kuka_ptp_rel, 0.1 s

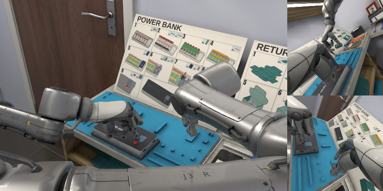R joints 73 65 -80 114 72 -41 23, 653 -172 82, 0 0 -100, 67 74 0, 5, tips 17 36 122, 18 66 124, 7 47 80, -11 43 72. L joints 39 33 -65 123 -2 -54 57, 558 -62 57, 37 -33 -87, -64 58 -50, 0, tips 23 -48 87, 19 -52 134, 6 -47 80, -11 -44 71. Torso joints 646. Base. Camera 65 -489 604, 66 53 -53, 63 -78 0

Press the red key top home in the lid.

R: GRIP(5.1)
L: PTP_REL {A1 -0.19, A2 -0.12, A3 -0.07, A4 -0.19, A5 -0.23, A6 0.15, A7 -0.01}
